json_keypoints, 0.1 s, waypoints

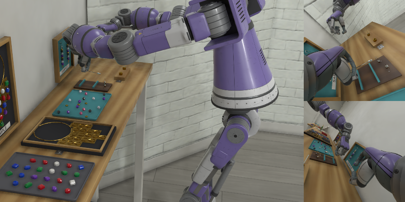R 619 -117 113, 17 53 -83, 26 78 56, 10, tips 17 29 106, 17 65 107, 6 43 75, -10 41 66. L 581 69 59, 1 0 -100, -25 97 0, 0, tips 18 -39 106, 20 -50 107, 7 -44 65, -10 -42 58. Base. Camera -265 1495 729, 32 -84 -44, -93 -37 4
{"right": {"points": [598.2, -181.3, 212.0, 614.8, -129.0, 104.1, 622.8, -105.3, 121.1], "thumb": [17.1, 29.1, 106.3], "index": [17.5, 65.4, 107.3], "middle": [6.1, 43.4, 74.5], "ring": [-10.0, 40.6, 65.9]}, "left": {"points": [580.2, 69.8, 179.1, 578.6, 79.1, 59.1, 583.6, 59.7, 59.2], "thumb": [17.8, -39.0, 105.7], "index": [19.8, -50.2, 107.4], "middle": [6.8, -43.8, 64.5], "ring": [-9.9, -41.6, 57.6]}, "base": [0.0, 0.0, 0.000]}

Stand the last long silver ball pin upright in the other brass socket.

{"right": {"points": [598.2, -181.3, 212.6, 615.1, -129.4, 104.6, 623.3, -105.6, 121.7], "thumb": [17.2, 29.0, 106.3], "index": [17.2, 65.4, 107.2], "middle": [6.0, 44.4, 74.3], "ring": [-10.7, 40.2, 66.2]}, "left": {"points": [550.6, 50.8, 197.3, 568.3, 64.2, 79.0, 573.5, 44.9, 79.2], "thumb": [18.5, -42.4, 103.9], "index": [20.2, -47.0, 105.5], "middle": [6.8, -44.6, 64.0], "ring": [-10.7, -42.3, 56.9]}, "base": [0.0, -0.4, 0.000]}
